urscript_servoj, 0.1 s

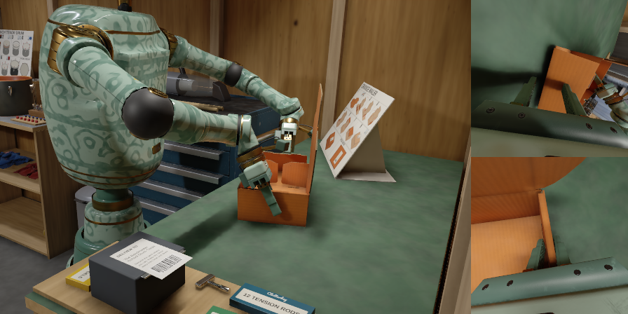R joints 78 37 -98 105 64 -91 99, 535 -182 39, 50 -14 -85, 8 -98 20, 20. L joints 70 48 -86 82 136 -57 32, 519 171 44, 5 -72 -69, 8 -69 72, 52. Torso joints 327. Base. Camera 636 -1109 450, -21 93 -29, 97 23 3
servoj([1.3666, 0.6509, -1.7039, 1.8363, 1.1227, -1.5890, 1.7233]) # right
rq_move(209) # right
servoj([1.2292, 0.8459, -1.4944, 1.4372, 2.3739, -1.0011, 0.5641]) # left
rq_move(135) # left
set_torso([0.327])
set_base([0.000, 0.000, 0.0000])

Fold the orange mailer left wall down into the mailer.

servoj([1.3681, 0.6390, -1.7087, 1.8297, 1.1284, -1.6091, 1.7326]) # right
rq_move(214) # right
servoj([1.1391, 0.8150, -1.4028, 1.3906, 2.4938, -0.9960, 0.4266]) # left
set_base([0.000, 0.000, 0.0001])
